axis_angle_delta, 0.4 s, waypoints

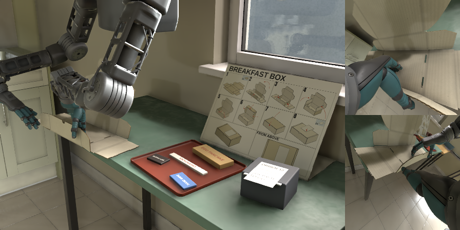R 357 -351 819, 7 -10 -99, -61 79 -12, 30, tips 56 104 74, 27 144 97, 4 153 102, -18 145 97. L 183 -96 833, 14 21 -97, 52 82 26, 96, tips 16 9 123, 21 -104 125, 4 -107 126, -13 -107 122. Base. Camera 507 1123 1330, -48 -81 -33, -86 51 0

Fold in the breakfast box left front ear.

right position: -0.5 -1.5 0.0; rotation: -0.31 -0.51 -0.80 1.2; gripper: 3.0; index: 0.0 0.0 0.0; middle: 0.1 0.0 0.0; ring: 0.0 -0.1 0.1
left position: 0.0 0.2 -0.4; rotation: 0.89 -0.39 0.24 1.1; thumb: 0.1 0.0 0.0; index: 0.0 -0.2 0.0; middle: -0.1 -0.3 0.0; ring: 0.0 0.0 0.0
base: 0.0 0.0 0.0
